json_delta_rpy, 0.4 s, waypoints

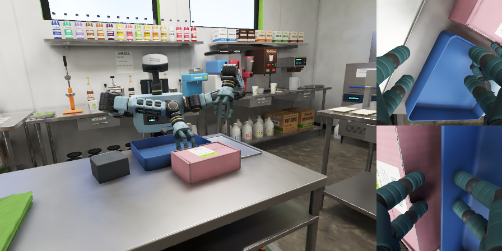R 564 75 60, 68 16 -71, -69 -17 -70, 29, tips 19 -22 131, 19 23 131, -19 23 131, -19 -21 131. L 470 274 182, 26 -28 -92, 62 -68 39, 60, tips 19 38 131, 19 -38 131, -19 -38 131, -19 38 131. Base. Camera 1450 -117 390, -95 21 -24, 23 97 -5

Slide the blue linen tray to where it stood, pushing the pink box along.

{"right": {"position": {"x": 22.5, "y": 6.5, "z": -0.9}, "rotation": {"roll": 0.3, "pitch": -0.5, "yaw": 0.0}, "grip": 0.24, "thumb": {"thumb_x": -0.4, "thumb_y": -0.2, "thumb_z": 0.0}, "index": {"index_x": 0.0, "index_y": -3.0, "index_z": 0.0}, "middle": {"middle_x": 0.0, "middle_y": -3.0, "middle_z": -1.0}, "ring": {"ring_x": 0.0, "ring_y": -2.1, "ring_z": 0.8}}, "left": {"position": {"x": 0.7, "y": 0.7, "z": -0.3}, "rotation": {"roll": 0.2, "pitch": 0.5, "yaw": 0.4}, "thumb": {"thumb_x": 0.0, "thumb_y": -0.7, "thumb_z": 0.2}, "index": {"index_x": 0.0, "index_y": -0.7, "index_z": 0.0}, "middle": {"middle_x": 0.0, "middle_y": 0.0, "middle_z": -0.1}, "ring": {"ring_x": 0.0, "ring_y": 0.4, "ring_z": 0.0}}, "base": {"forward": 0.1, "left": 0.0, "turn_left": 0.0}}
